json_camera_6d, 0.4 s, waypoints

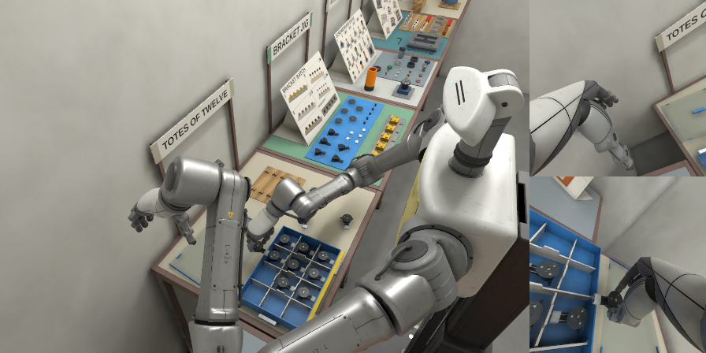R -21 233 1260, -9 64 76, -81 40 -44, 19, tips 15 26 134, 16 76 135, 7 47 73, -11 44 65. L -209 113 812, 3 71 70, 91 27 -32, 104, tips 9 10 133, 25 -112 135, 6 -113 135, -11 -113 131. Base. Camera 1133, -3 -71 -70
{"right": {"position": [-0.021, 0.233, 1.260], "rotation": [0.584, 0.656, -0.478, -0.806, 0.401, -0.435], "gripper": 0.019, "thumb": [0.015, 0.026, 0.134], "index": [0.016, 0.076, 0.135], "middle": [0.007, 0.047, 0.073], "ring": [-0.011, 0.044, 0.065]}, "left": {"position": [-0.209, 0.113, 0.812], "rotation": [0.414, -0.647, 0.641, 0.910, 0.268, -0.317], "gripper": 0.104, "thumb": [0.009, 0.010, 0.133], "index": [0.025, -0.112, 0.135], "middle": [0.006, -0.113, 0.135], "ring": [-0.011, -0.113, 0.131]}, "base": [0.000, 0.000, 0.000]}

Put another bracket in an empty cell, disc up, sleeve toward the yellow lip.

{"right": {"position": [-0.005, 0.287, 1.212], "rotation": [0.590, 0.653, -0.475, -0.802, 0.404, -0.440], "gripper": 0.004, "thumb": [0.014, 0.030, 0.133], "index": [0.017, 0.071, 0.134], "middle": [0.007, 0.048, 0.072], "ring": [-0.011, 0.044, 0.065]}, "left": {"position": [-0.209, 0.113, 0.812], "rotation": [0.414, -0.646, 0.641, 0.910, 0.268, -0.317], "gripper": 0.104, "thumb": [0.009, 0.010, 0.133], "index": [0.025, -0.112, 0.135], "middle": [0.006, -0.113, 0.135], "ring": [-0.011, -0.113, 0.131]}, "base": [0.000, 0.000, 0.000]}
